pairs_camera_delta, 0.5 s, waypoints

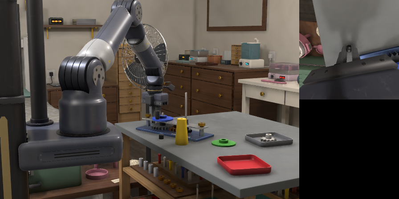R 23 90 1845, 1 99 16, 74 10 -66, 17. Base. Camera 389, -1 -99 -16

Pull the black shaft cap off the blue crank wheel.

position x=+0 y=+0 z=-1 rotation rx=-0.4 ry=-0.5 rz=-0.1 grip=+17 | base forward=+0 left=+0 turn_left=+0.0
